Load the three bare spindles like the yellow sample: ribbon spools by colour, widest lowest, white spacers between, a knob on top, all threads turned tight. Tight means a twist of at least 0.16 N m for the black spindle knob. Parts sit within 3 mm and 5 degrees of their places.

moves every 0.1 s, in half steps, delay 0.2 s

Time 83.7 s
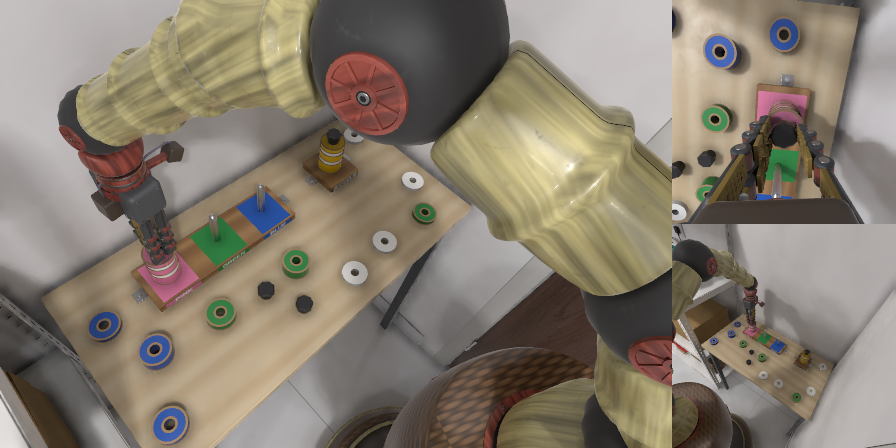C555 R438664350500600500434500575032e515533307

R505496498501620498500
R505496498499618497500
R505496498499618497500
R505496498501620498500
R504496495501620498500
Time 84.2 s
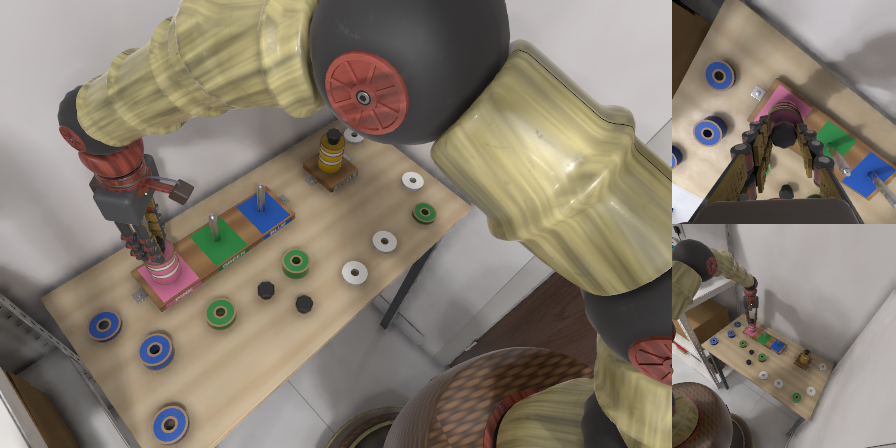C555 R438664350500600500532500595032e514533307

R504496495500618500500
R504496495500618500500
R504496495501618498500
R504496495501620498500
R503496497501620498500
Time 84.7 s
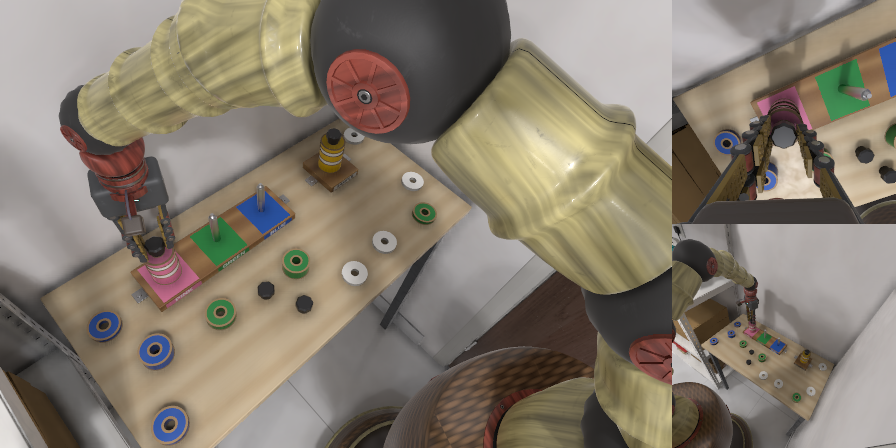C555 R438664350500600500598500519032e515533307

R503496497499618497500
R502496496499618497500
R502496496501618498500
R502496496500612500510
R502496496498574499500
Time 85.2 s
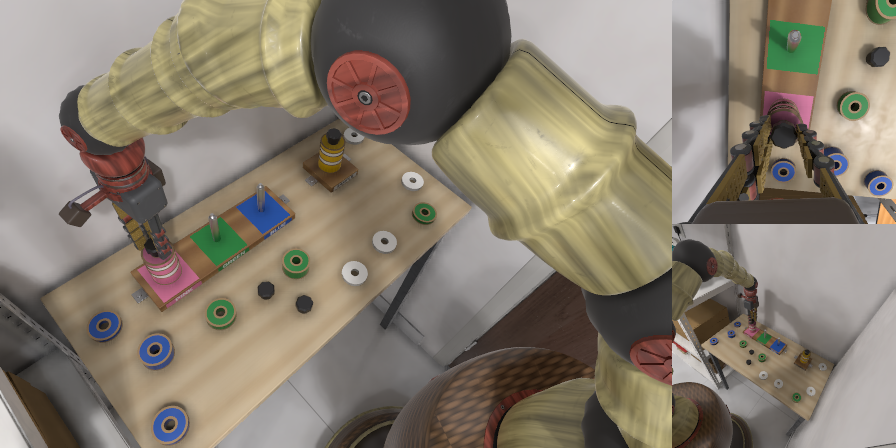C555 R438664350500600500566500425032e514533307

hold
hold
hold
hold
hold
